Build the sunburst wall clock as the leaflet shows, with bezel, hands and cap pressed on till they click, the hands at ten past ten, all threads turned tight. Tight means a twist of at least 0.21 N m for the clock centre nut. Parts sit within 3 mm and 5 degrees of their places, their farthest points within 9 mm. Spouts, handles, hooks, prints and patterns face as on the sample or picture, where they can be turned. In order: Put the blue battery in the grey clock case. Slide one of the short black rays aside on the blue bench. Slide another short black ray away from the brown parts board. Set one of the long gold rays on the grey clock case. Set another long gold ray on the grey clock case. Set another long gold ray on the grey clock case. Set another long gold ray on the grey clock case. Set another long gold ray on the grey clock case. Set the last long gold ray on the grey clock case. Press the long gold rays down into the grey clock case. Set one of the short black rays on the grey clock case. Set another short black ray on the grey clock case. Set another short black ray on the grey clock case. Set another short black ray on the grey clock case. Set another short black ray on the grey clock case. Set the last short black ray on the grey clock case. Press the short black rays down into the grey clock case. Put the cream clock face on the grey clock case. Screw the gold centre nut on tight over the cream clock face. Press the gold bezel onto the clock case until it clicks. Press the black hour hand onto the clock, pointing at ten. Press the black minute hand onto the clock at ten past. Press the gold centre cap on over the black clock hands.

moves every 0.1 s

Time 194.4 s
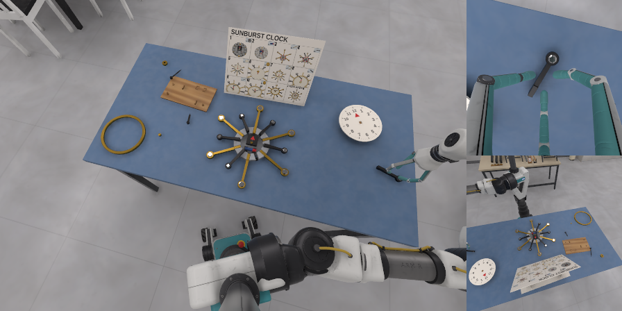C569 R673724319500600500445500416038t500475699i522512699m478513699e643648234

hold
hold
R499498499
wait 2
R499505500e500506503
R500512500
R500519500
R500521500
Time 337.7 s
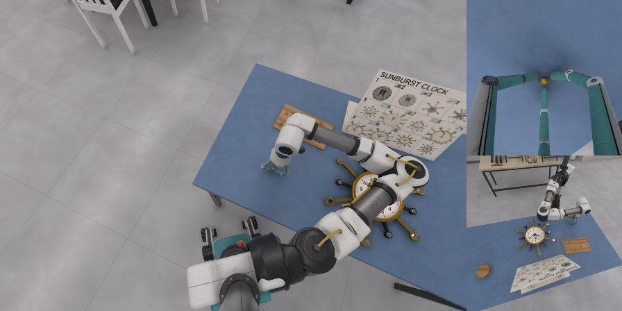C569 R544733326500600500472500404027t500480700i517510700m483510700e628661298

hold
Rt500506500m505497500
Rt500505500i495497500m504497500
Rt500505500i495497500m504497500
Rt500506500m504497500
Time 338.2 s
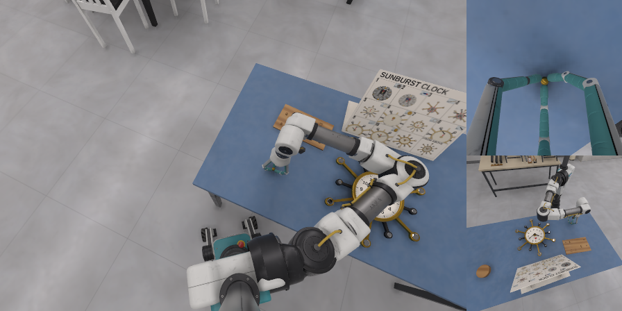C569 R544733326500600500472500404012t500488700i511506700m489506700e628661298

Rt500502499i498499499m502499499
Rt500505498i493496497m507496497
Rt500509496i487493495m512493495
Rt500511496i485491494m514492494
hold
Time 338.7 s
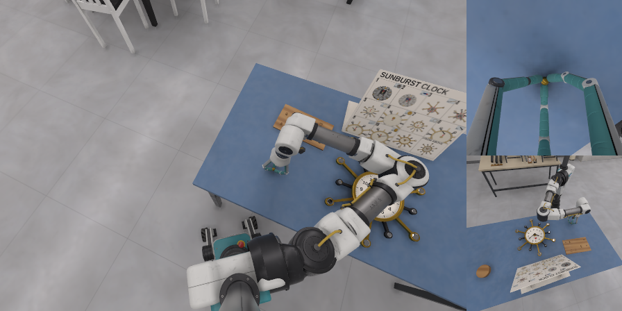C569 R544733326500600500472500404009t500490699i510506699m490506699e628661298

hold
R499493499
R500485498
R505471497
R513462495
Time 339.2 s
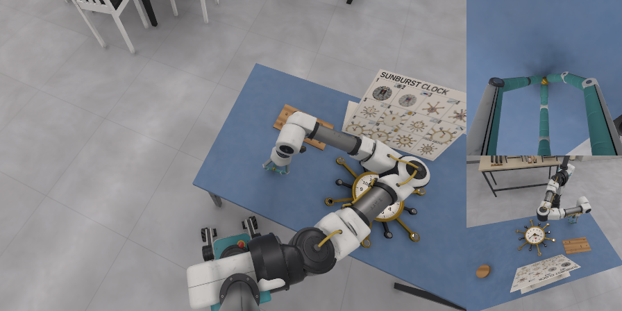C569 R544730326500600500472500404009t500490699i510506699m491505699e628660297

R529461491500499500500
R545468485
R561480480500498500500
R571490477500498500500
R577496476500497499500
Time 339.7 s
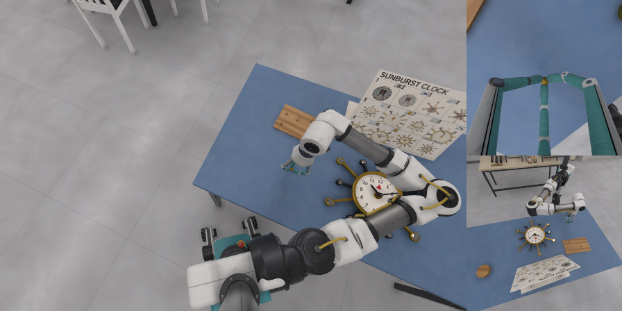C569 R560718322499600500473500404009t500490699i510506699m491505699e639654275

R579498475500497499500e519487400
R579498475500497499500e510488403
R579499475e503492406
R580499475500498500500e495492416
R580499475500497499500e491494425
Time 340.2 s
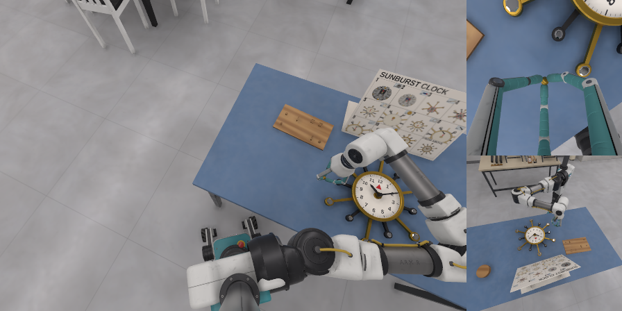C569 R596718311499600500477500403009t500490699i510506699m491505699e643650236

R580499475500497499500e488495435
R579499475500497499500e487497445
R579499476500497499500e487497454
R578499476e489500465
R573498477500498499500e491501474
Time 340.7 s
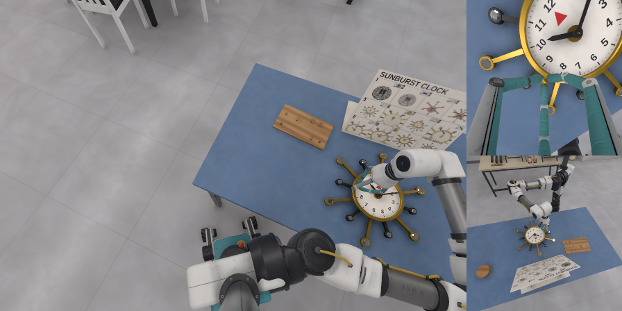C569 R630718302499600500481500402009t500490699i510506699m491505699e638648213

R565498479500498499500
R549499484
R534499490
R517499494500499499500m514494495
R507498497
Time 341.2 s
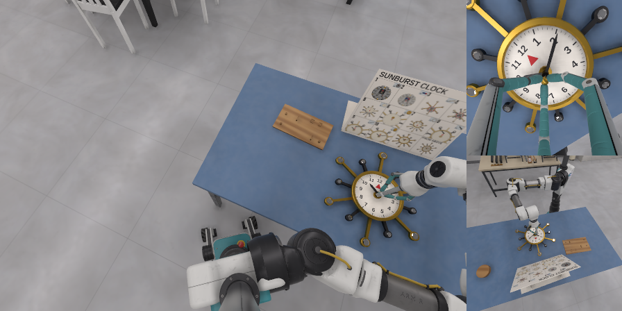C569 R649718296500600500483500402009t500490699i510506699m491505699e636648207

hold
hold
hold
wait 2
R498499500
R498499501
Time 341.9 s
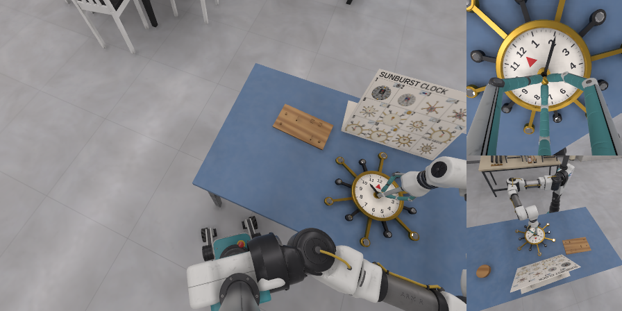C569 R650718296500600500483500401009t500490699i510506699m491506699e636648207

hold
hold
hold
Ri485492494m513492495
hold
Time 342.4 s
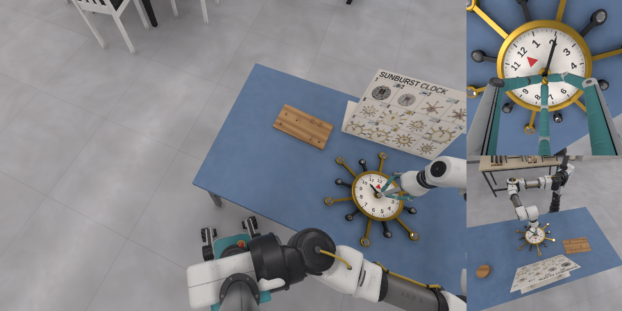C569 R650718296500600500483500401009t500490699i510506699m491506699e636648208

hold
R500500499
R500501500
R500502500
hold
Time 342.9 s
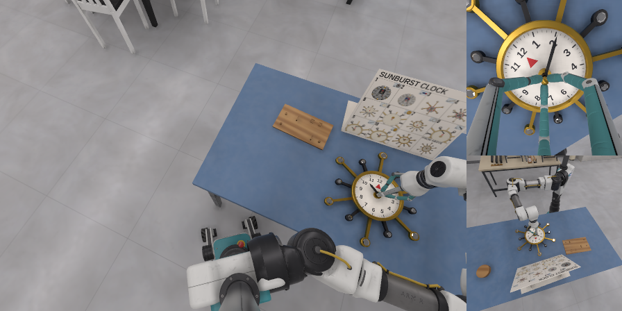C569 R650719296500600500483500401009t500490699i510506699m491505699e636648208

R499501499
R499501499
R499502499
hold
R499501500
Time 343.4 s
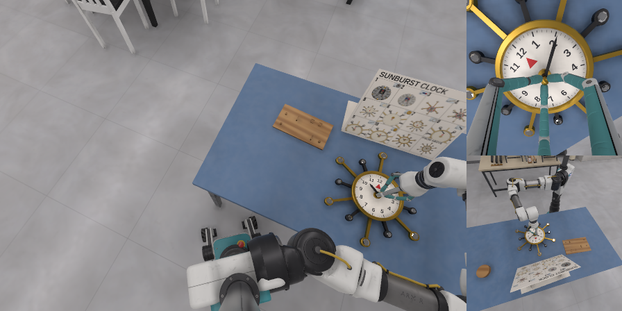C569 R651720296500600500483500401009t500490699i510506699m491505699e636648208

hold
hold
hold
Rt500507498i489493496m511495496
R499499499t500502499i496498499m504498499
Rt500499500i501500500m499500500
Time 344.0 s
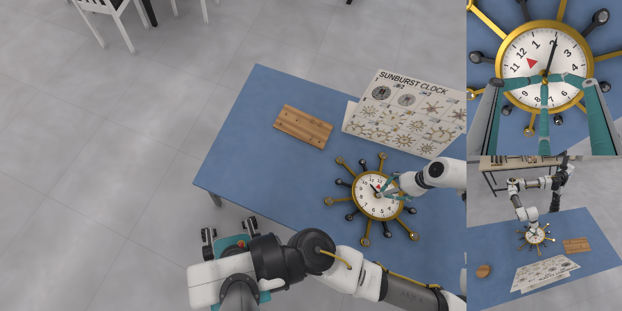C569 R651720296500600500483500401009t500490699i510506699m490506699e636648208

R499498499t500499500i501501500m499500500
R499497499t500498500i502501500m498501500
R499495499t500498500m498501500
R499495499t500494500i504502500m496503500
R499494498
